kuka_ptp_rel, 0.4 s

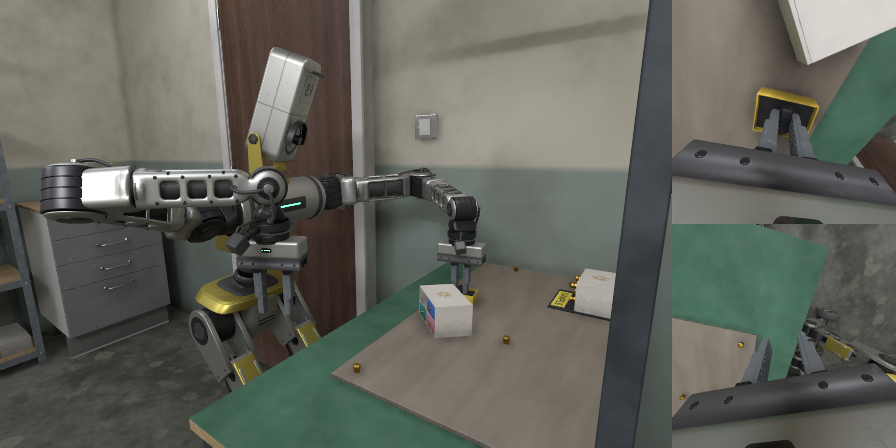R joints 136 65 -124 123 110 -88 115, 350 -270 154, 0 0 -100, -89 -45 0, 36. L joints 94 50 -99 97 91 -84 -36, 468 249 45, 1 2 -100, -99 -13 -1, 15. Torso joints 298. Base. Camera 844 -687 434, -63 75 -21, 77 64 -3

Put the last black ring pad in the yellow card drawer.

L: PTP_REL {A1 -1.49, A2 -0.29, A3 -0.44, A4 -1.11, A5 -0.25, A6 1.43, A7 -0.76}
L: GRIP(11.5)
